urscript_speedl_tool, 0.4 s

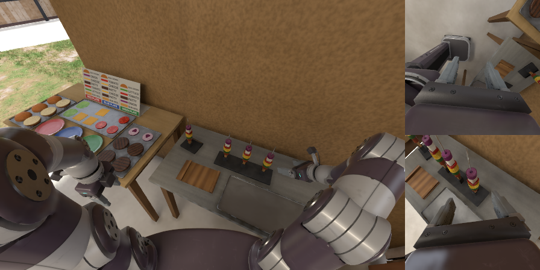R 405 661 411, -28 71 64, 91 -1 41, 84. L -308 525 227, 0 100 0, 10 0 99, 60. Base. Camera 908, 0 73 68, 100 0 0

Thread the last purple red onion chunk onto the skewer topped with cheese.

speedl(in_tool([-0.044, -0.030, -0.137, 0.00, 0.00, -0.01]), a=5) # right
rq_move(0) # right
speedl(in_tool([0.000, -0.002, 0.000, 0.00, 0.00, 0.00]), a=5) # left
rq_move(92) # left
set_base([0.000, 0.000, 0.000])
